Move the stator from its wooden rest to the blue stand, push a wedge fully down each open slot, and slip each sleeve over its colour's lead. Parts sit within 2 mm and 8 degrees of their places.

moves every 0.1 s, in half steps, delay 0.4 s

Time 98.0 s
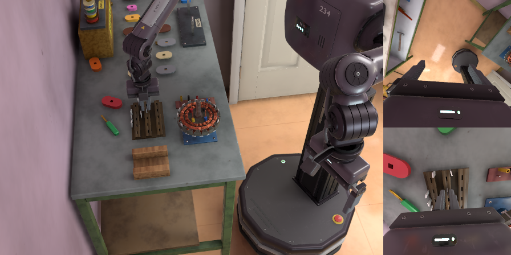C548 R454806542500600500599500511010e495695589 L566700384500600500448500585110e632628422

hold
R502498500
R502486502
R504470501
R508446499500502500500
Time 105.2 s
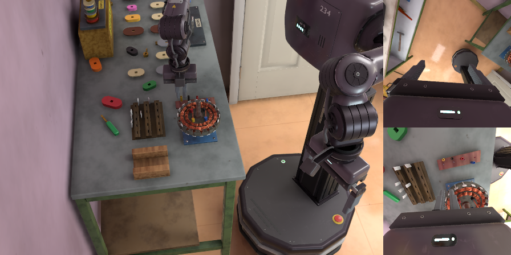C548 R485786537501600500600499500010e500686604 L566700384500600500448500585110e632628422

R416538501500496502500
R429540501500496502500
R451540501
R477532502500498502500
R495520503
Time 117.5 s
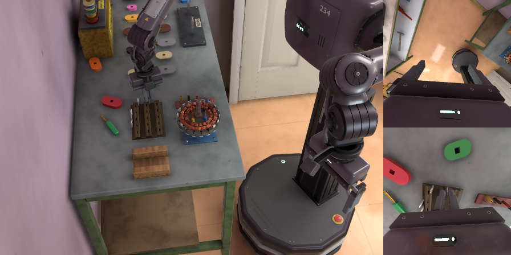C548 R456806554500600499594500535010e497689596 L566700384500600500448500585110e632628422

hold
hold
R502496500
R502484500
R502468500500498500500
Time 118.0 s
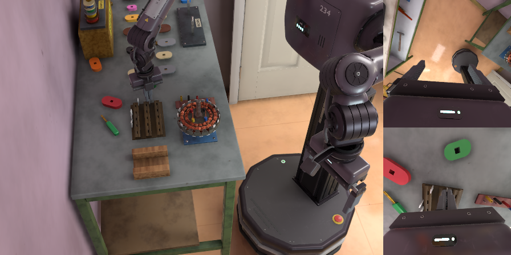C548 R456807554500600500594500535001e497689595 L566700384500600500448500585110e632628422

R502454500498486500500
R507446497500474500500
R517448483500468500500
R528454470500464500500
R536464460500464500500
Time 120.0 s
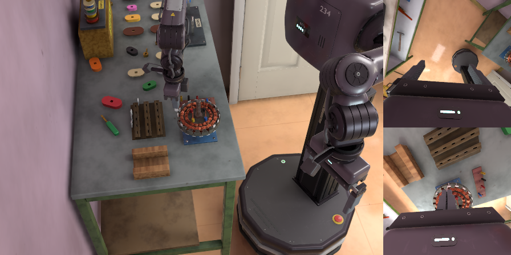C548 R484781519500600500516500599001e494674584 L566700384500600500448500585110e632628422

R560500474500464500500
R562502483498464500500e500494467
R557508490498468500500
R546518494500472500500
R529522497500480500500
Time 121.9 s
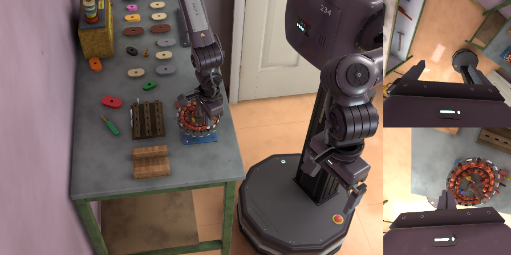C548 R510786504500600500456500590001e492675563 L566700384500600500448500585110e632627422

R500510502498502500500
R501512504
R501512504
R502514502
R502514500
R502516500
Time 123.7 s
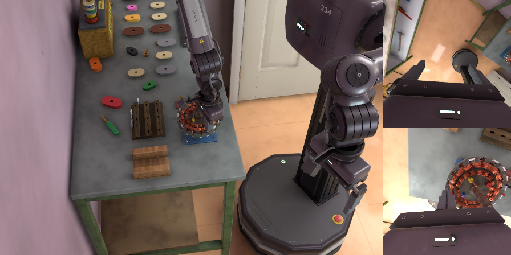C548 R510791504500600500457500590002e492679562 L566700384500600500448500585110e632627422

R502476502
R502476498
R503488492
R503502492
R503510496
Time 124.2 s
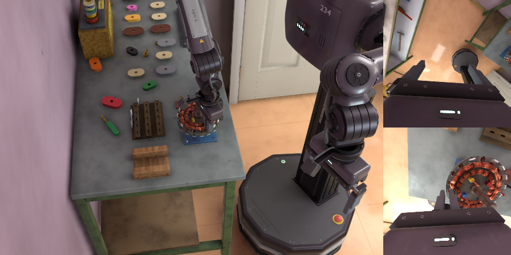C548 R510791504500600500457500590010e492679562 L566700384500600500448500585110e632627422

R502512500
R500516502
R500520502
R502522502
R502520502
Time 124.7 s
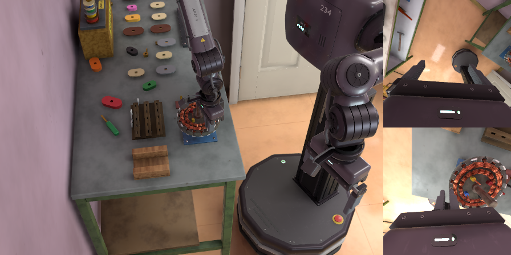C548 R511790502500600500457500590010e492678561 L566700384500600500448500585110e632627422

R499514504e502502490
R499502504
R499486506
R493474507500508502500
R485468505500522502500
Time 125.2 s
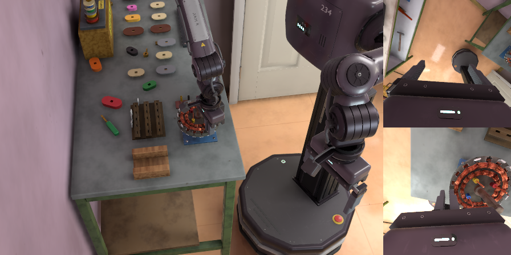C548 R511793501500600500457500590010e493679559 L566700384500600500448500585110e632627422

R474472508500530500500
R462482509500534500500
R454492510500536500500
R453496512500538500500
R455498514500536500500
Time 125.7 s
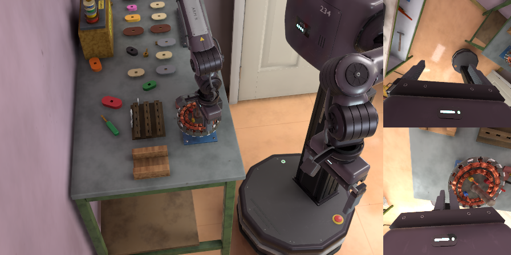C548 R508787502500600500467500594010e492677561 L566700384500600500448500585110e632628422

R454498516500536500500
R456498518498536500500
R456500520498536500500
R456500520500536500500
R458500519500536500500e501502508
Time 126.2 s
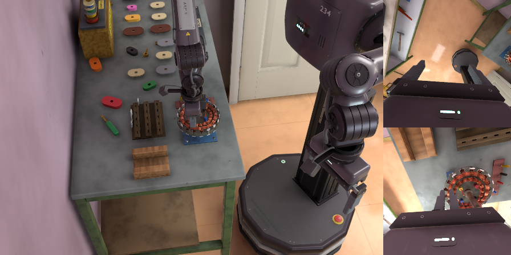C548 R495786505500600500501500600010e492677568 L566700384500600500448500585110e632628422

R458500519500536500500e501502508
R456498520500536500500e499504506 Le492496499
R456500518500536502500
R458506521500536500500
R460510521500536500500
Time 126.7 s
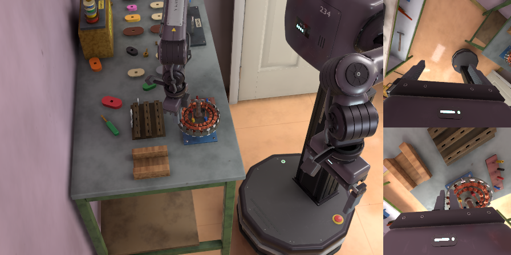C548 R482786510500600500540500592010e492679574 L566700384500600500448500585110e632628423

R458510519500536500500
R458512519500536500500
R458514517500536502500
R460514517500536502500
R460512517500536500500
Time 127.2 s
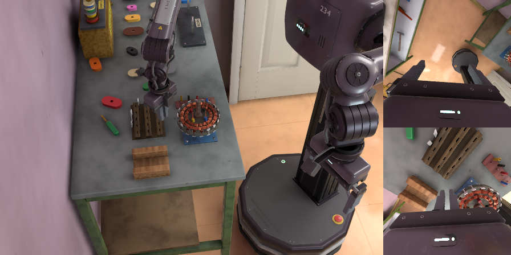C548 R469788515501600500569500572010e492682576 L566700384500600500448500585110e632627422

R460514519500536500500
R460514519500536500500
R460514519500536500500
R458512517500536502500
R460514517500536502500
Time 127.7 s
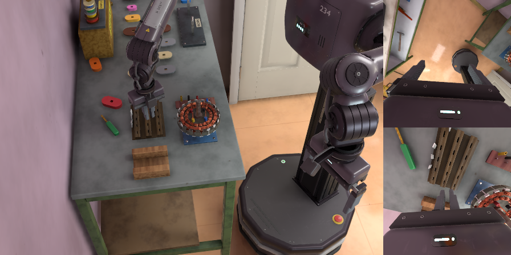C548 R458792519500600500588500547010e492685575 L566700384500600500448500585110e632627422

R462516518500536500500
R467520516500534500500
R476526512500532500500
R486526508500524500500
R495522505500516502500
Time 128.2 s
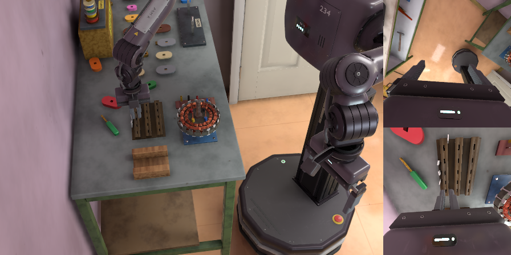C548 R446796524500600500599500513010e492690572 L566700384500600500448500585110e632627422

R502512502500508502500
hold
R502498502
hold
hold
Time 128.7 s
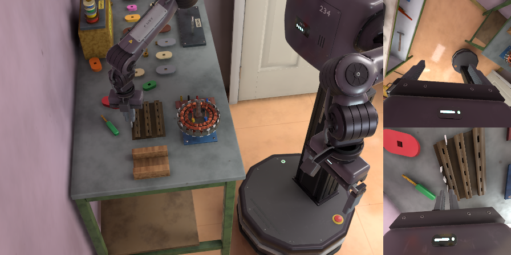C548 R441803526500600500599500489010e493697566 L566700384500600500448500585110e632627422

R504506503500498500500
R505512505500496500500
R503514505
R504510503
R504504501
hold
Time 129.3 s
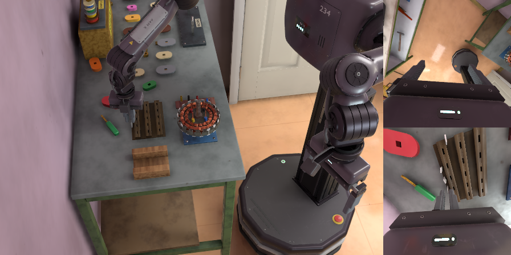C548 R441804526500600500600500490010e494698566 L566700384500600500448500585110e632627422

hold
R504498503500500500490
hold
hold
hold
R502496500
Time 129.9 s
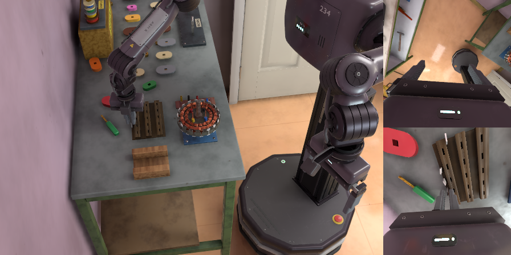C548 R441806526500600500600500491010e494699565 L566700384500600500448500585110e632627422

R502484500
R504470503500498500500e495478503
R504460503500488500500
R506454501500474500500
R516452499500468500500
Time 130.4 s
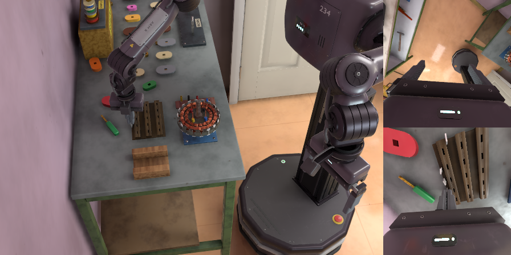C548 R441806526500600500600500491001e494699565 L566700384500600500448500585110e632627422

R527456495500466500500
R539466489500466500500
R545476486500466500500
R550482485500464500500
R550482483500464500500
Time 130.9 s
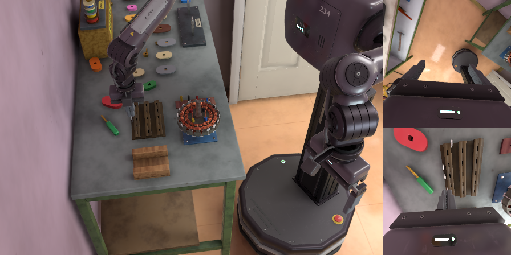C548 R443794526500600500599500511001e492691570 L566700384500600500448500585110e632628422

R550484483500466500500
R550482483500466500500
R550482485500466498500
R548482484500466498500e499482494
R550484485500466500500e499480496
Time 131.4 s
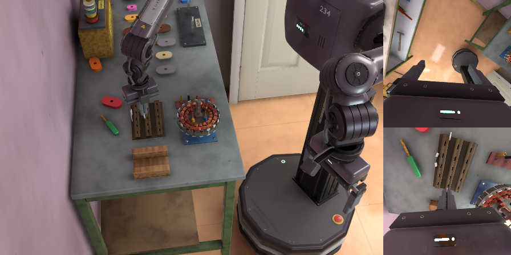C548 R456788521499600500590501544001e492685576 L566700384500600500448500585110e632628422

R550484483500464500500
R550484483500464500500
R550484483500466500500
R550488485500466498500
R550492483500466498500
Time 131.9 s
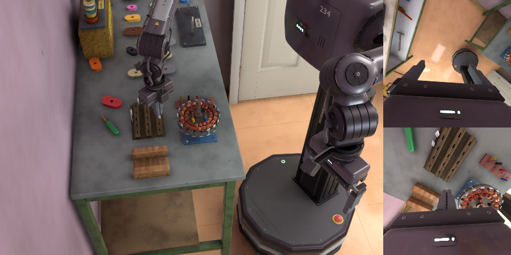C548 R469784516500600500570500571001e492680578 L566700384500600500448500585110e632628422

R552496483498466500500
R552498483498466500500
R552500483500466500500
R552500483500464500500e499492469
R552500483500464500500
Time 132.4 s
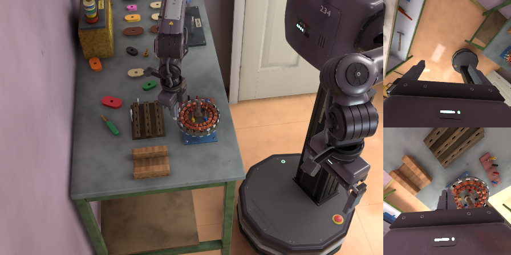C548 R484781510500600500539500592001e492677575 L566700384500600500448500585110e632628422

R550502483500466500500
R543510485500468500500
R534518490500472500500
R519520495500482500500
R508518499498490500500
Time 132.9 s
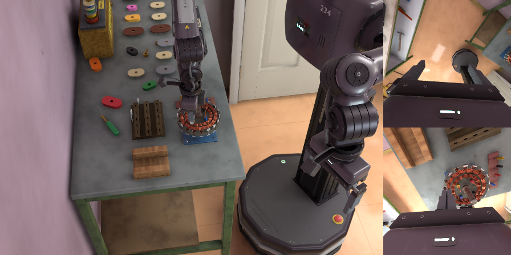C548 R497781505500600500509500600001e492675570 L566700384500600500448500585110e632627422

hold
R501502504
R502498502500500500500
hold
hold
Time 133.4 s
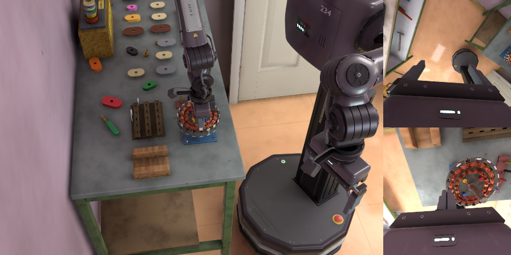C548 R503786503500600500490500600001e492677565 L566700384500600500448500585110e632627422

R502504502500498500500
R502510502
R502512502
R502510502
R502512502
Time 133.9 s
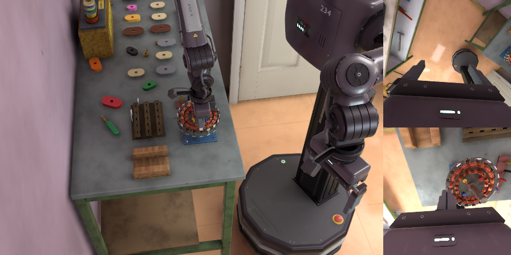C548 R504786503500600500489500599001e492678565 L566700384500600500448500585110e632627422

R502516500
R500518500
R500518502
hold
hold
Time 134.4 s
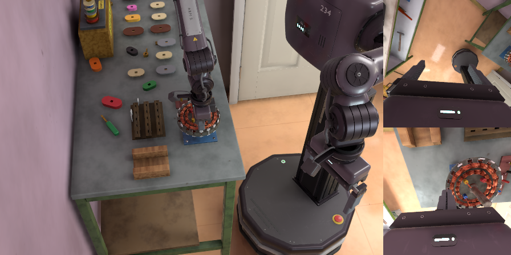C548 R504789502500600500489500599001e492679564 L566700384500600500448500585110e632627422

hold
R502506502500500500510
R502506502500500500509
hold
hold
hold
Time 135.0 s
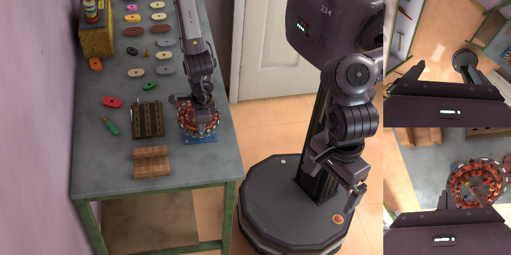C548 R504791502500600500489500599001e492681563 L566700384500600500448500585110e632627422

hold
R500490502
R500476502
R502474500
R503486494
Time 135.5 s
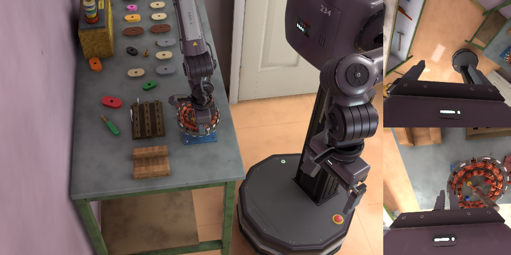C548 R504792502500600500489500599010e492681563 L566700384500600500448500585110e632627422

R503500494
R500510498
R500514500
R502516500
R502522502e502508486
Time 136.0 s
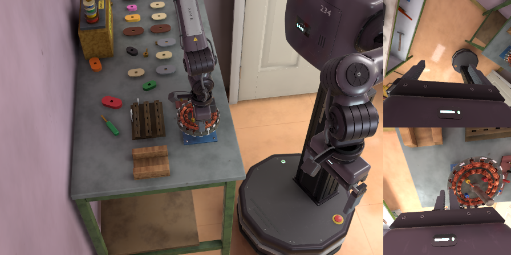C548 R504788501500600500489500599010e492679563 L566700384500600500448500585110e632627422

R502526502
R502520502
R501514504
R501502506
R499488506
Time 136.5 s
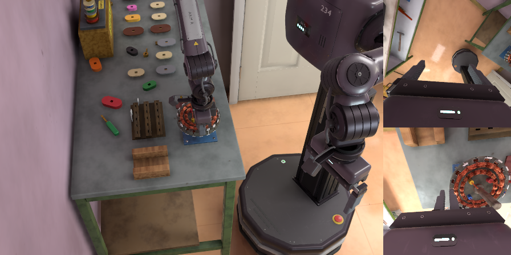C548 R504791500500600500489500599010e492681561 L567700384500600500448500585110e632628422

R490474510500508500500
R477464516498520500500
R461470523498530500500
R448484531500534500500
R441494536500534500500
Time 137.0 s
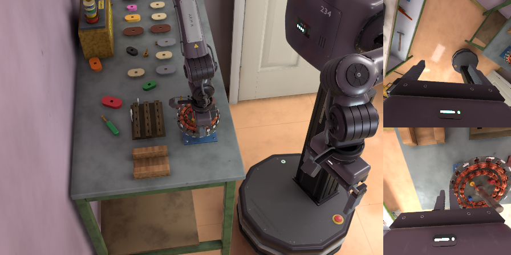C548 R504792500500600500489500599010e492681561 L566700384500600500448500585110e632628422

R437498535500536500500
R439498536500536500500
R439498536500534500500e500496520
R439500534500534500500
R441504534500536500500
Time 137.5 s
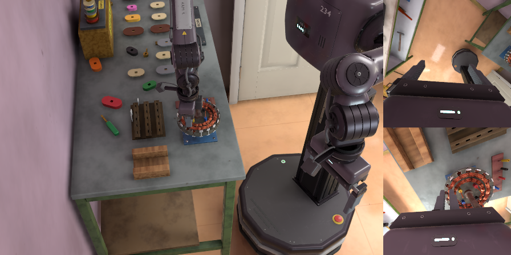C548 R492786506500600500516500599010e492679571 L566700384500600500448500585110e632628422

R441510534500536500500
R441514534500534502500
R441518534500534502500
R441520532500536500500
R443520532500536500500
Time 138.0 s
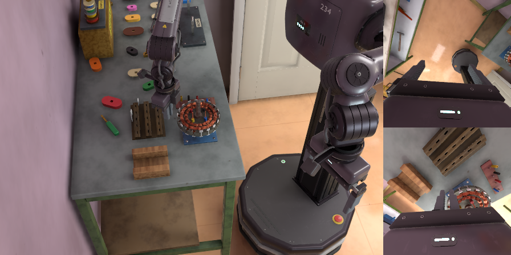C548 R474786515501600500549500587010e492679577 L566700384500600500448500585110e632627422

R443520532500534500500
R443520532500534502500
R443520532500534502500
R448522529500534500500
R459530523500532500500
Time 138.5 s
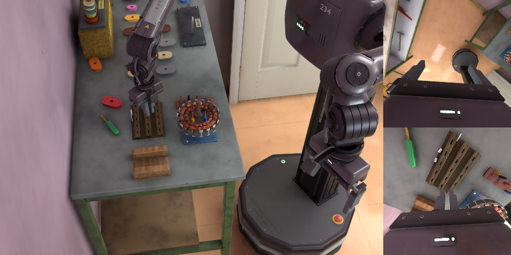C548 R457792524500600500576500565010e492684579 L566700384500600500448500585110e632627422

R475532516500524502500
R490526508500514502500
R499516504500508500500
hold
hold
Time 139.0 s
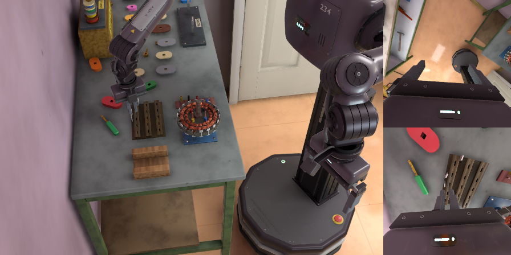C548 R442800533501600500594500535010e493693572 L566700384500600500448500585110e633627422

R502498502
hold
hold
hold
hold
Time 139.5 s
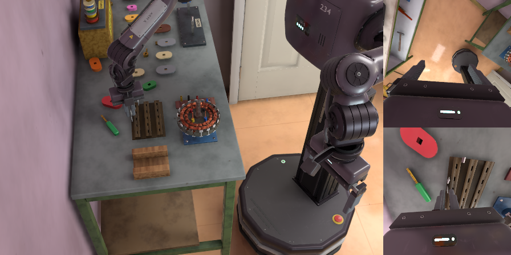C548 R441803533500600500595500530010e493695571 L566700384500600500448500585110e633627422

R504498501
hold
R504498501
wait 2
R504504503
R503512505
R504514503
R504510501500498502500
R502504500
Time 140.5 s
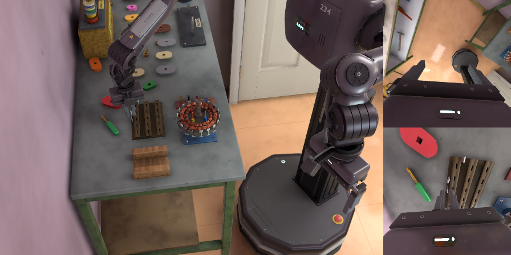C548 R441803533500600500595500531010e493695571 L566700384500600500448500585110e633627422

R502500502500500500500
hold
R504498503500500500490
hold
hold
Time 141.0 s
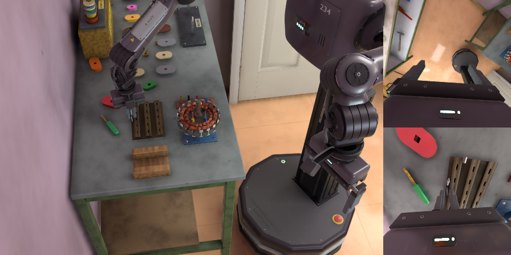C548 R441806533500600500595500531010e493696570 L566700384500600500448500585110e633627422

hold
R502496500
R502486500
R504470501500498500500
R508448501500488500500
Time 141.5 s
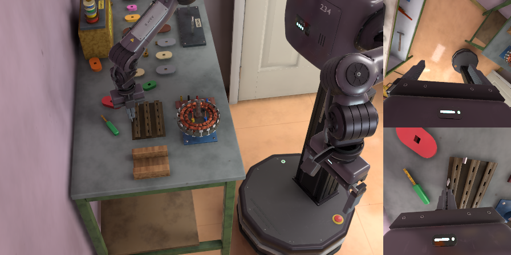C548 R441806533500600500595500531001e493697570 L566700384500600500448500585110e633627422

R514434499500478500500
R535442484500470500500
R560456472500466500500
R572466464500466500500
R574472463500468500500
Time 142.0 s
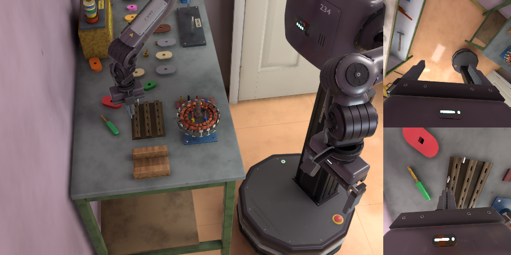C548 R442798533500600500593500537001e493690575 L566700384500600500448500585110e633627422

R574476463500468498500e499478496
R574476463500468498500
R574474463500468500500
R574476463500466500500
R574480463500466500500
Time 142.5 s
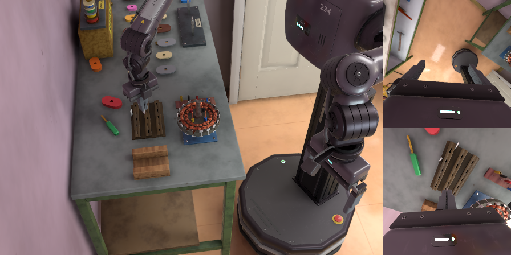C548 R456788525499600500579501562001e493684581 L566700384500600500448500585110e632627422

R576486463500468500500
R576494463500468498500
R574500463500466498500
R569508466500470500500e498498457
R558514472500474500500
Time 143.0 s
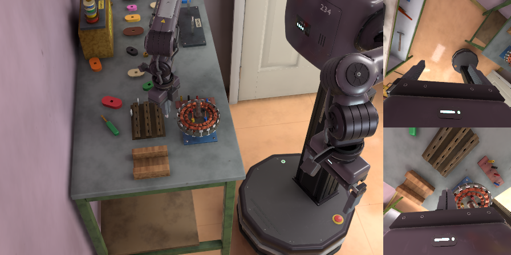C548 R477782514499600500555500584001e492679579 L566700384500600500448500585110e632627422

R535520484500482500500
R517522495500490500500
R504512501498496500500
hold
hold
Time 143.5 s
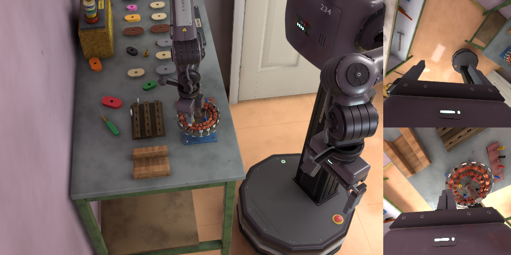C548 R496783504500600500528500596001e492679569 L566700384500600500448500585110e632627422

R502498502
hold
hold
hold
R498500502
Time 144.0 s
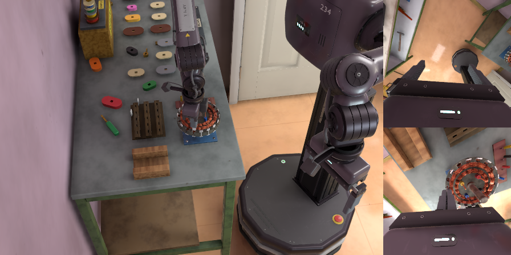C548 R498786503500600500523500597001e492681568 L566700384500600500448500585110e632627422

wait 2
R501498504
hold
R502500502
R502506502
R501510504
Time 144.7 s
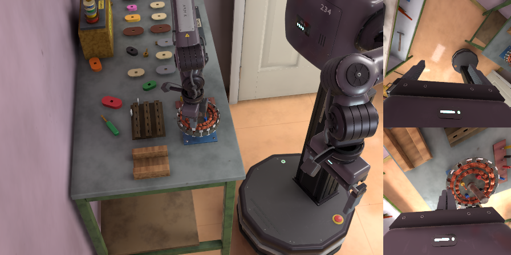C548 R497786503500600500523500597001e492681568 L566700384500600500448500585110e632627422

R499512504
R500512502
R502514500
R502518500
R502518500
